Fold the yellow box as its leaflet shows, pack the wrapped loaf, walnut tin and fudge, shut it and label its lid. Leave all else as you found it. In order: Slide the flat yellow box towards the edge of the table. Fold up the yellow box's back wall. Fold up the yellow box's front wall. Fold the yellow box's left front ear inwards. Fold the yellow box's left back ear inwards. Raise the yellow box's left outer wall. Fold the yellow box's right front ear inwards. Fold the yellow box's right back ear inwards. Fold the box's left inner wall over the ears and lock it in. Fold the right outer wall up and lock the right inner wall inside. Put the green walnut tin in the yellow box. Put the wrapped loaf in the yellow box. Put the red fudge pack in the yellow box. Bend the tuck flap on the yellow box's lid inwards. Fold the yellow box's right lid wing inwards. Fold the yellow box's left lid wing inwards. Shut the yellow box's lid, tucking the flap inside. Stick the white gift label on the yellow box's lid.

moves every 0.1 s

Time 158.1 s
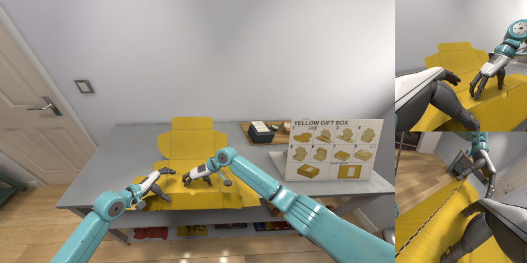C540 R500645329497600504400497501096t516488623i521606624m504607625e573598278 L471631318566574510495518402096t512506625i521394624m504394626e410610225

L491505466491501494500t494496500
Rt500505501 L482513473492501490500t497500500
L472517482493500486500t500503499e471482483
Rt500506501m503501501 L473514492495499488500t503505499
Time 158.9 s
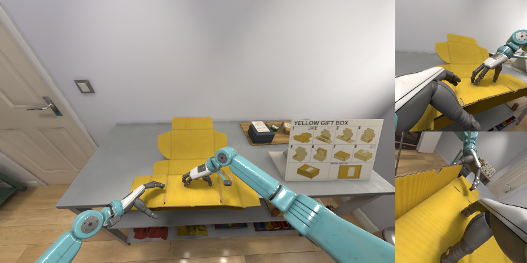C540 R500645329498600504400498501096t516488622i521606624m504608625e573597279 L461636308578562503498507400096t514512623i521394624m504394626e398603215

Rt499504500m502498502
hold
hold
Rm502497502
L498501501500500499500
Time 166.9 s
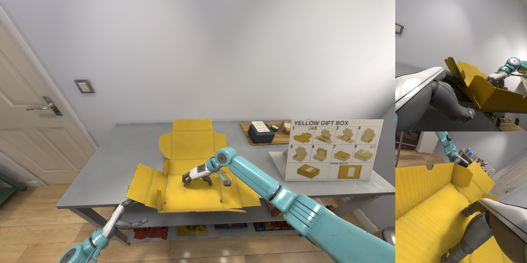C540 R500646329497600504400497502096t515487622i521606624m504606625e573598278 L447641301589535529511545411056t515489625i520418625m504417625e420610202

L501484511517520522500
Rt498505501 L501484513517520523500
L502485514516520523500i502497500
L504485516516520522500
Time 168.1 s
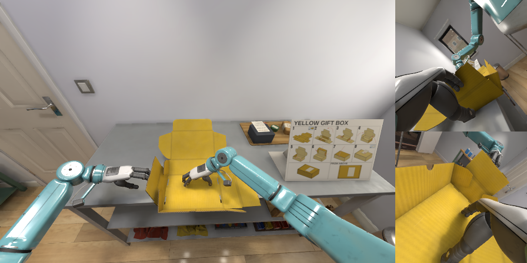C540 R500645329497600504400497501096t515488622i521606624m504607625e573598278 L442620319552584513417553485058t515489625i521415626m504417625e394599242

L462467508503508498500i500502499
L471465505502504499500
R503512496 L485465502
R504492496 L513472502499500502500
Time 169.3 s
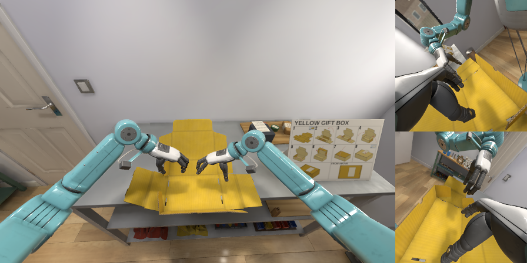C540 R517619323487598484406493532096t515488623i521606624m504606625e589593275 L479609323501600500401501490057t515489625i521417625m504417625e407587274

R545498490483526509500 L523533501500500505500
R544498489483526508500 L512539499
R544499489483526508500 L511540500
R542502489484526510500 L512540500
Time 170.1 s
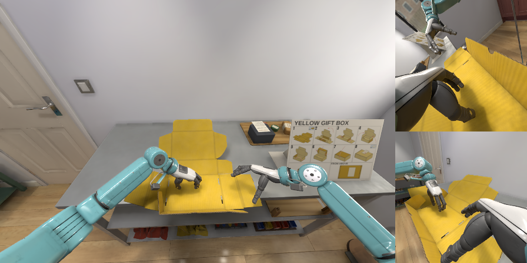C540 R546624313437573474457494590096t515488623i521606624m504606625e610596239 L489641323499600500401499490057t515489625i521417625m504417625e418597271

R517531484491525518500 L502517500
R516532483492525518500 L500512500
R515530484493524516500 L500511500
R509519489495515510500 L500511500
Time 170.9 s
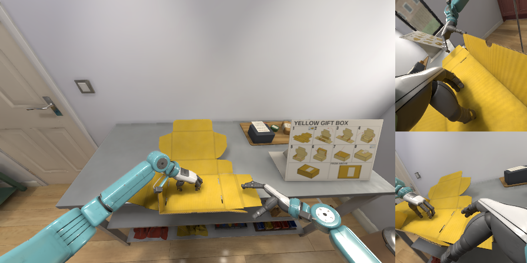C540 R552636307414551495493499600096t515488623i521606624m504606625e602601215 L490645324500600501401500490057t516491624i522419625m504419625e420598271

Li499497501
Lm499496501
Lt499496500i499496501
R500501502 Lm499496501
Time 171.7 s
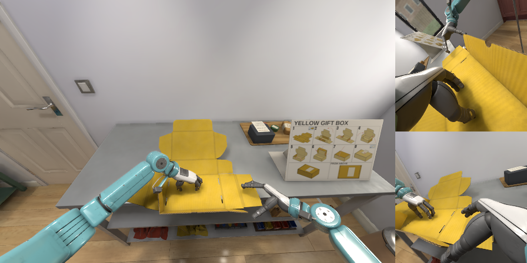C540 R552636307414551495493499600096t515488623i521606624m504606625e602601216 L490645324501600501401501490057t515490624i521419626m504417625e420598270

Li499495500
Li499494500
R491503503 Lt499495500
R474509506500499500500
R469507514500498500500 Li499494500
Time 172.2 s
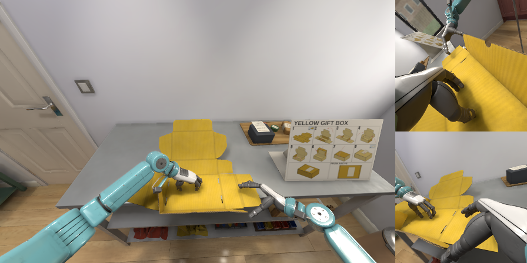C540 R547638308414551494493499600096t515488623i521606624m504606625e600603217 L490645324501600501401501490057t515490624i521418626m504417625e420598270

R480499527499497499500 Lt499495501
R487492535499495499500 Lt499495501i499494500
R483491536499493499500 Lm501498501
R474492528500494500500 Lt499495500i499494500
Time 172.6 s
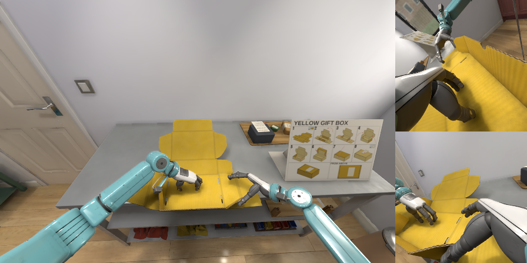C540 R539636320415552488485500599096t515487623i521606624m504606625e598606232 L490644324500600501401500490057t515490625i521417626m504417625e420598270

R467494519502497500500 Lt499497500i500497500m500499501
R463497508505501500500t501501500 Lt500495499i500503500m500501500
R461499498508505501500 Lt500491499i500506500m500503500
R463502487510508502500t502501500
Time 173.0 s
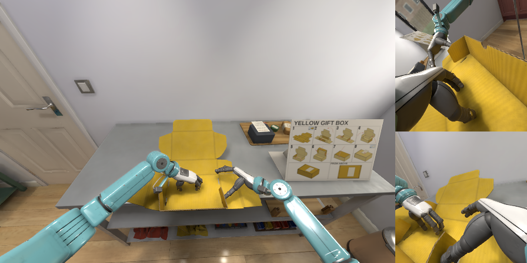C540 R524634324415552491485493599096t515487623i521606624m504606625e591609236 L490645324500600501401501490058t516491624i521418625m505418625e420598270

R467507478510510502500 Lt500491500i500504500
R484506485 Lt500494500i500502500
R508498507498499500500 Lt500496500i500501500m499500500
R530493522495495499500t500499500 Lt500497500i500501500
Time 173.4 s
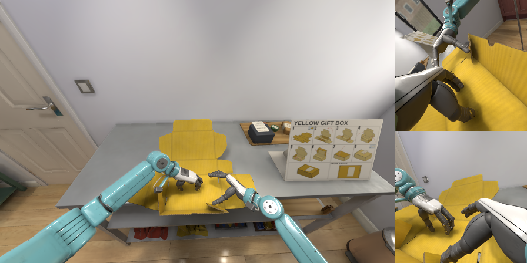C540 R518635320414551501492486599096t516489623i521606624m504606625e586611229 L491645324500600501401501490055t516488624i521418625m504418625e420598271

R544494520496497499500 Lt500498500m500499500
R548495513494500500500t499499500 Lt499498500i500500501
R547495513490501502500 Lt499499500i500499500
R544494518482502503500
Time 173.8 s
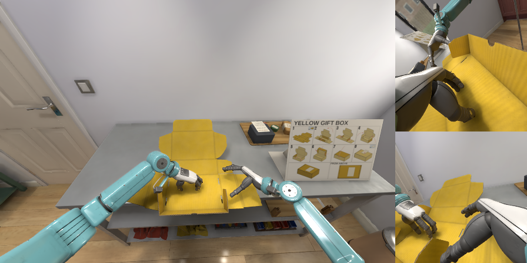C540 R536632326414551494490496599096t516488623i521606624m504606625e597606236 L490645324501600501401501490055t516489624i521419625m504418625e420598271

R541494521475502504500
R534497524473503506500
R526504527476505507500
R514514530483506507500
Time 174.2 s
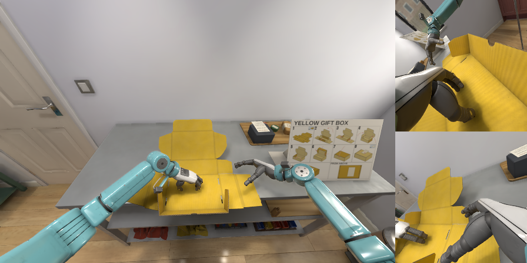C540 R551630335409538482494530595096t515488623i521606624m504606625e602600249 L490645324500600501401500490055t516489624i521418625m504418625e420598270

R501523532490506508500
R486522524496505506500
R473512509
R474498493501498496500
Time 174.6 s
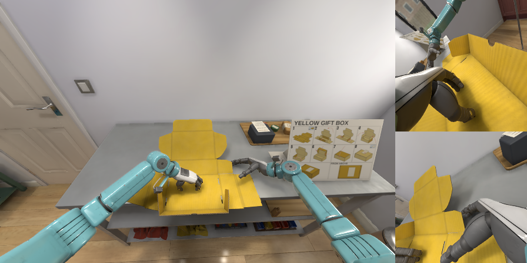C540 R547637344405529485497538592096t515488623i521606624m504606625e594602257 L490645324500600501401500490055t516489624i521418625m504418625e420598270

R484483480502493492500
R488476476500491491500
R479476479496490494500i501499500
R469483487496494496500
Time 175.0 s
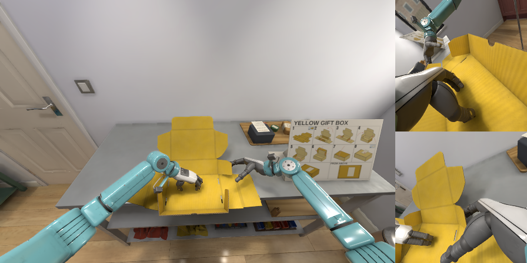C540 R539629335411538474490539591096t515488623i521606624m504606625e599600254 L490645324500600501401500490055t516489624i521418625m504418625e420598271

R461492493500501495500
R458502496504506494500
R458509497507508493500
R462516500511507492500
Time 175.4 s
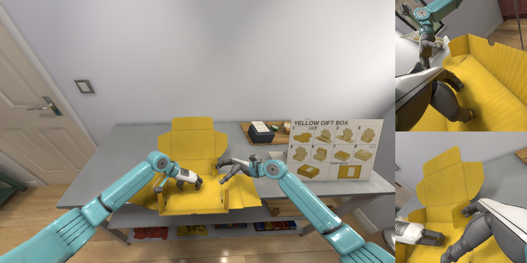C540 R523629333414547481500536593096t515488623i521606624m504606625e595603253 L490645324500600501401500490055t516489624i521418625m504418625e420598270

R466524504516507492500
R482515504510504496500
R508494499495498502500
R531481498488495505500m500501500
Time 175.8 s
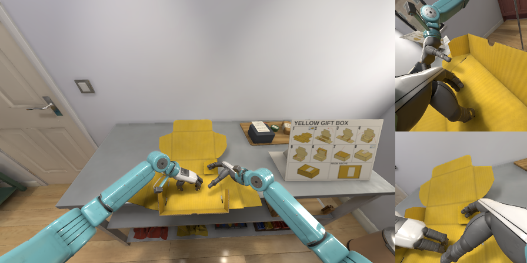C540 R516633333416553490506527596096t515488623i522605624m504605625e591607250 L491645324500600501401500490055t516488624i521418625m504418625e420598271

R544483498490496504500
R546488497496498503500e528486491
R544490497502500505500
R536488495509500511500
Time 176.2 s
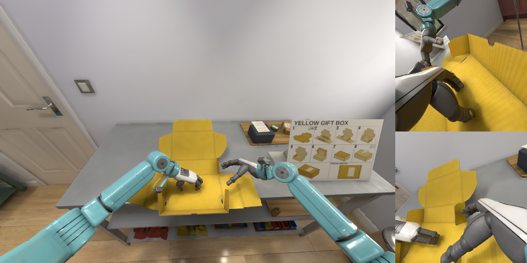C540 R534626331413547484500533594096t515488623i522605624m504606625e602601248 L490645324500600501401500490055t516489624i521418625m504418625e420598270

R527484494517501518500
R517485495516502517500
R508493498509501509500
hold
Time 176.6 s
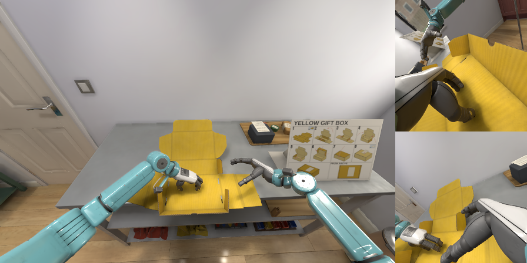C540 R542620329405531493497514599096t515488623i522605624m504606625e603602238 L490645324500600501401500490055t516489624i521418625m504418625e420598271

R499501501
hold
hold
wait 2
R486500520498503506500
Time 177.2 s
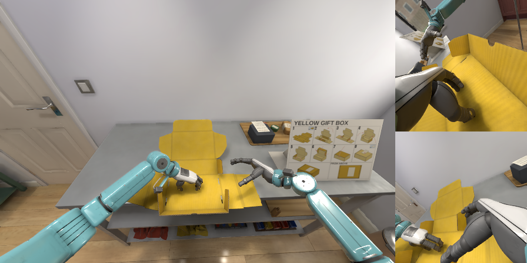C540 R542620329405531493497514599096t515488623i522605624m504606625e602602238 L490645324500600501401500490055t516489624i521418625m504418625e420598270

R473499537496506511500
R469502537495506511500
R474506526494505509500
R481511509494503505500
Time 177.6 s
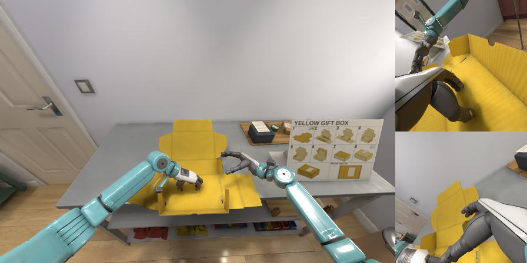C540 R531620342401516498501520598096t515488623i522605624m504606625e591607248 L491645324500600501401500490055t516489624i521418625m504418625e420598270

R487512495495501501500
R494508485499500500500
R497502480504500500500
R499500477506500500500
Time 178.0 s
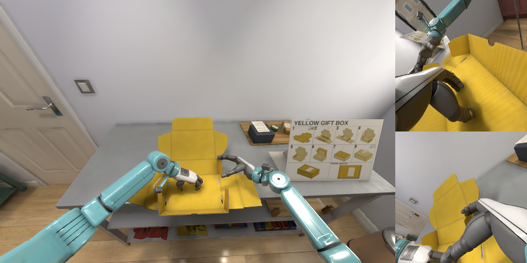C540 R527622337401515499502521598096t515488623i522605624m506608625e590609243 L490645324500600501401500490055t516489624i521418625m504418625e420598270

R499501476505500500500m498498501
R499502476503500500500
R498503477m497497501
R498504477
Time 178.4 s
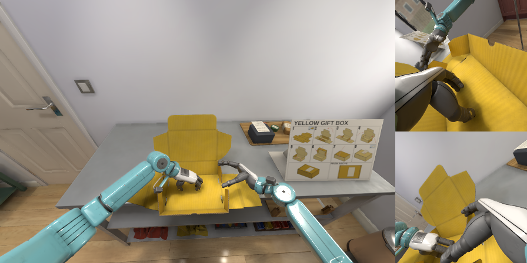C540 R526622327401515500503515599096t515488623i522605624m506607625e591609233 L490645324500600501401500490055t516489624i521418625m504418625e420598270

R499506479m497497500
R499510483505499500500
R500513488512499501500m497498500
R500510494510500501500
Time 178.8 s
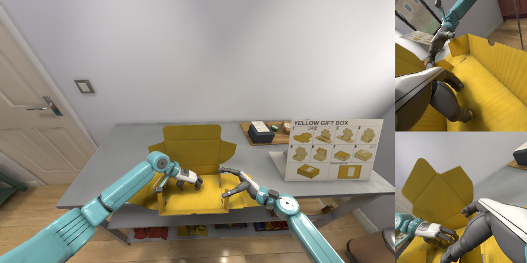C540 R526625320401514501502507600096t515488623i522605624m504606625e588610225 L490645324500600501401500490055t516489624i521418625m504418625e420598270

Rm498499500
hold
hold
R500503502500500499500t500508501i499493501m500496500
R500504502501500499500t500513501i499487501m500491500
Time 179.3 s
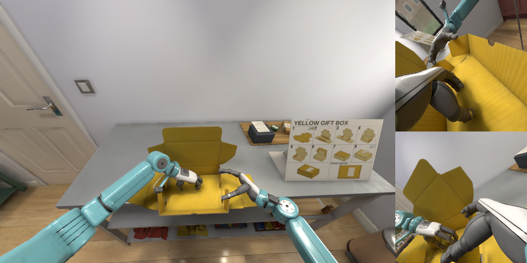C540 R526626319401514502503502600096t516490623i521603624m504605625e586611224 L490645324500600501401500490055t516489624i521418625m504418625e420598270

R499505502502500500500t499516501i500485501m500488500
R498506502502499500500t499513500i500488500m500487500
R498507503503499500500t498506500i500494500m500487500
R498507502504500500500t498506500i500495500m499497500
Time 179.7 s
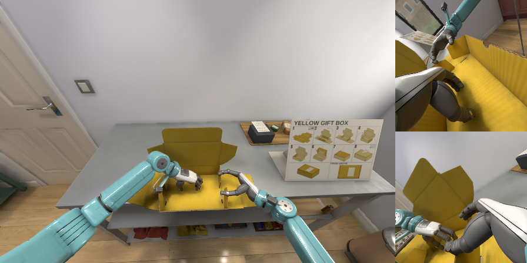C540 R525627320401514502502498600068t519507624i521587625m505592625e583612225 L490645324500600501401500490055t516489624i521418625m504418625e420598270

R497508502504500500500t497518499i500488500m499494500
R497509501505500500500t497523497i500484499m499493500
R496509501506500500500t496512499i500492500
R495509501506500500500t495498500i500501500m499494500
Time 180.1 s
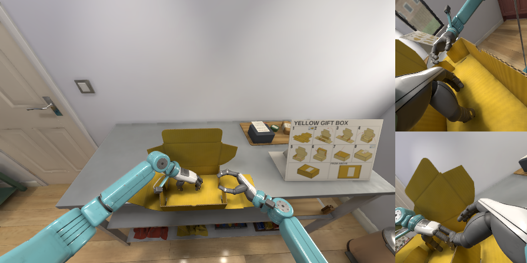C540 R524628321401513504502491600037t521528623i521573625m506587625e579613226 L490645324500600501401500490055t516489624i521418625m504418625e420598270

R495508502504500500500t495489502i500506501m499496500
R495508501503500499500t495487501i500507500m499498500
R494508501t494487501i500505500
R494508500501500499500t493488501i500504500m499500500
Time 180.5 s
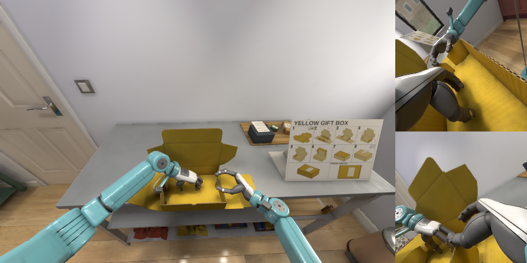C540 R522629322401513504502485599046t523522624i521581625m506585625e576614227 L490645324500600501401500490055t516489624i521418625m504418625e420598271

R496508500t492489500i500503500
Rt492490500
R500508499t492491500i500502500m498500500
Rt492491500
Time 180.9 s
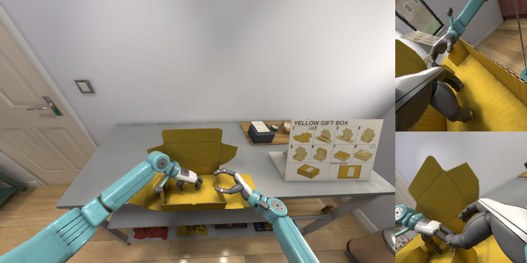C540 R521629322401513505503485599053t524518625i521584625m506586625e575614227 L490645324500600501401500490055t516489624i521418625m504418625e420598271

hold
L494501498
L490478498
Rt491492500 L488453498t500501500
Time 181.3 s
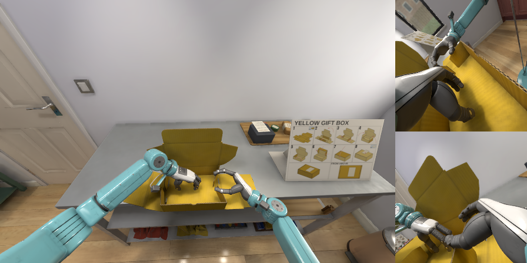C540 R521629322401513505503485599055t524516625i521585625m506586625e575614226 L488638323499600500401499490055t515488624i521418625m504417625e418597270

Ri500501500 L489439499
L485445498500500498500i500499500
L477454498500499495500
L464468497501499489500
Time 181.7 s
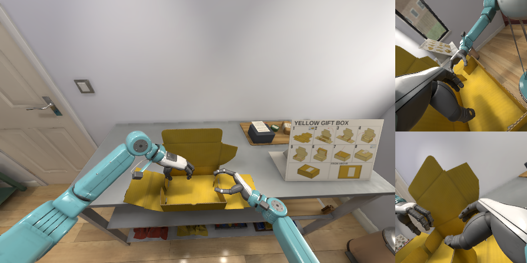C540 R521629322401513505503485599056t524515625i521585625m506586625e575614227 L480617322505600502401505489056t515489624i521417625m504417625e410591272

L450484495503499483500e460503464
L440496494505499479500e459506452
L436501494505499477500e464504450
L436502495505499477500e473501455
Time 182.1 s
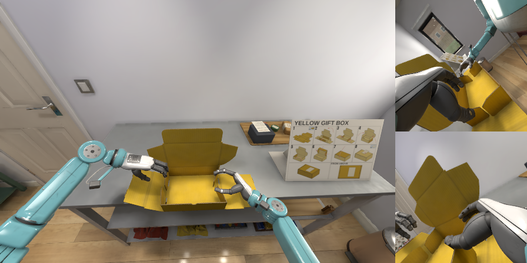C540 R521629322401513505503485599056t524515625i521585625m506586625e575614227 L456614320535594508407535489056t515489624i521417625m504417625e394593255

L436503496505499479500e482500464
L437504496504499483500
L438506497502499490500
L441508498500500496500
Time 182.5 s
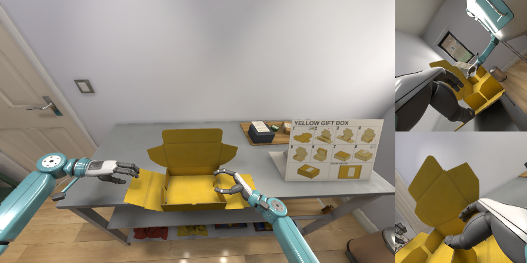C540 R521629322401513505503485599056t524515625i521585625m506586625e575614227 L431615319553584513417554490056t515489624i521417625m504417625e387592244

L444511498
L455518499
L473528500499500502500
L490537500499500504500
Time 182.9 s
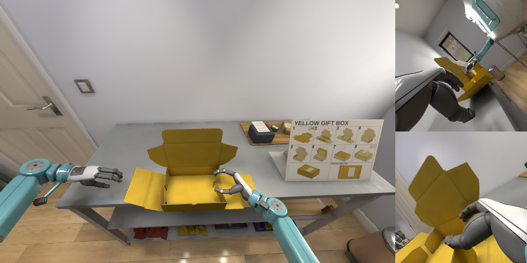C540 R521629322401513505503485599056t524515625i521585625m506586625e575614227 L415623318553584513416554490056t515489624i521417625m504417625e385589246

L501542500499500504500
L510537501499500503500
L521524502
L528506502
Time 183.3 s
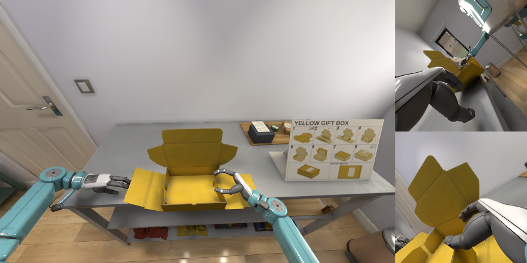C540 R521629322401513505503485599056t524515625i521585625m506586625e575614227 L421636318550586512415551490056t515489624i521417625m504417625e390593247

L529490502500502499500
L528481503501503495500
L528478504502503492500m500499500e504503502
L529478504503502489500
